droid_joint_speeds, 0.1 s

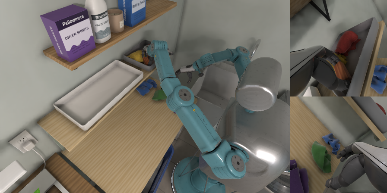R joints 107 69 -87 132 -112 77 -120, 456 -249 1043, 0 0 -100, 99 11 0, 69, tips 15 5 125, 21 88 126, 4 89 125. L joints 120 -13 -87 28 91 -60 9, 665 -97 1206, 21 -5 -98, -80 56 -20, 55, tips 15 -11 124, 21 -81 125, 4 -81 125. Torso joints 283. Base. Camera 229 590 1787, 36 -56 -75, -82 -57 3

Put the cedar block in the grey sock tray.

[0.00, 0.00, 0.00, 0.00, 0.00, 0.00, 0.00, 0.28, 0.000, 0.000, 0.000, 0.000, 0.000, 0.000, 0.000, 0.000, 0.000, -0.03, 0.06, -0.02, 0.13, -0.04, 0.03, 0.08, 0.58, 0.000, 0.000, 0.000, 0.000, 0.000, 0.000, 0.000, 0.000, 0.000, 0.000, 0.000, 0.000, 0.00]
